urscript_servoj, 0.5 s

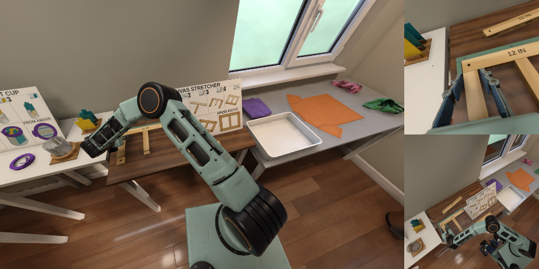R joints -29 65 44 83 -108 59 -66, 546 506 27, 71 11 -69, 15 -99 0, 47. Torso joints 362. Base. Camera -4 123 643, 63 -10 -77, -16 -99 0
servoj([-0.5105, 1.1371, 0.7634, 1.4563, -1.8855, 1.0303, -1.1596])
rq_move(168)
set_torso([0.362])
set_base([0.000, 0.000, 0.0000])

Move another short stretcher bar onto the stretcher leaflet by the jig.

servoj([-0.4774, 1.0166, 0.8126, 1.5990, -1.7500, 1.2204, -1.0106])
rq_move(144)
set_base([0.000, 0.000, -0.0004])
